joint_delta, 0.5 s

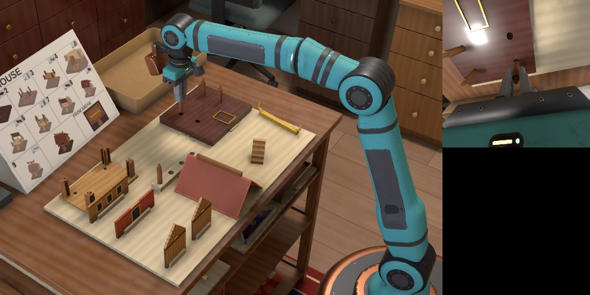R joints -6 18 78 0 84 5, 823 75 963, 0 0 -100, 0 100 0, 13. Base. Camera -159 1347 2116, 42 -64 -64, -83 -56 2

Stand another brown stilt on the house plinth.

R500501505501494500487 B500500500
